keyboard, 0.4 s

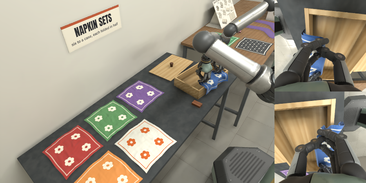R 504 834 1176, 0 100 1, 63 0 -78, 0, tips 0 0 139, 23 1 141, 0 9 148, -23 -9 142. L 376 835 1074, 0 100 1, -63 0 77, 0, tips 0 -2 137, 23 13 140, 0 -12 145, -23 8 143. Base. Camera 934, -6 64 77, 100 9 0

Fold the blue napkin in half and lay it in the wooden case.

-
